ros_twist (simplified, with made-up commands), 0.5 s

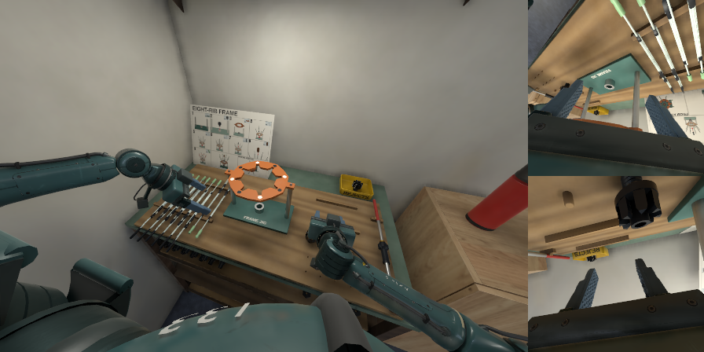R 505 -55 864, 89 0 -46, 0 100 -1, 58. L 403 329 922, 38 -44 -81, 75 66 0, 96. Base. Head 19 40. Camera 110 28 1328, 72 25 -64, 33 -95 0

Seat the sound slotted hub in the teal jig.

right_twist: {linear: {x: -0.161, y: 0.069, z: -0.053}, angular: {x: 0.02, y: 0.00, z: -0.16}}
right_gripper: {position: 0.058}
left_twist: {linear: {x: 0.000, y: 0.000, z: 0.000}, angular: {x: 0.00, y: 0.00, z: 0.00}}
left_gripper: {position: 0.096}
cmd_vel: {linear: {x: 0.000, y: 0.000}, angular: {z: 0.000}}
head: {pan: 0.00, tilt: 0.00}
